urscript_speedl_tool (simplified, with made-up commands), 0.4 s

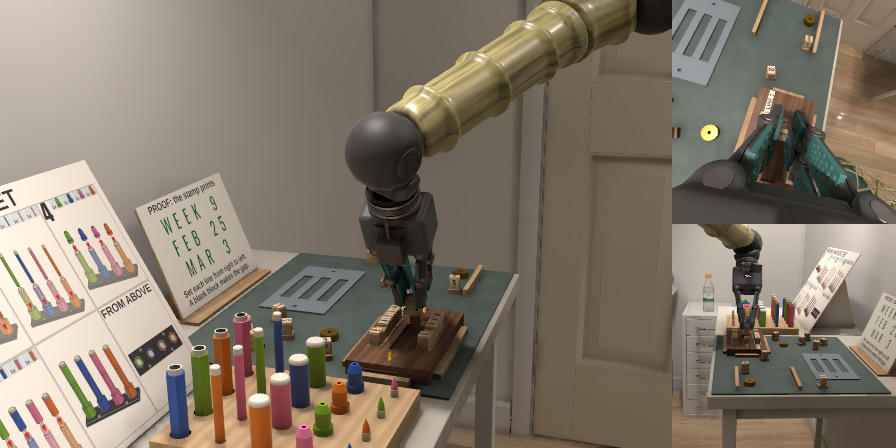R 89 373 1016, 18 86 48, 93 0 -36, 14. Camera 1236, -1 27 96, 100 3 0

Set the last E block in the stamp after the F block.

speedl(in_tool([-0.019, 0.002, 0.041, 0.01, 0.02, -0.02]), a=5)
rq_move(228)
